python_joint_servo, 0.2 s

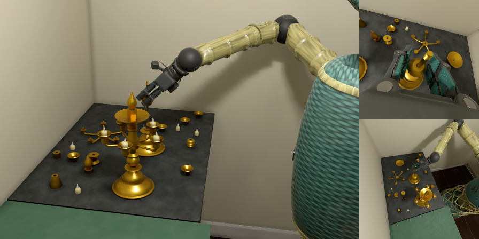R joints 111 54 70 120 57 57 67, 796 -182 224, 70 14 -70, 20 -98 0, 42. Torso joints 582. Camera 98 1031 772, 38 -83 -42, -90 -43 3
arm.servo_j([1.932, 0.942, 1.213, 2.091, 0.997, 0.990, 1.175])
arm.gripper.move(0.042)
torso.move(0.582)

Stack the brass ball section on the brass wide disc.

arm.servo_j([1.885, 0.940, 1.188, 2.097, 0.918, 0.965, 1.221])
arm.gripper.move(0.031)
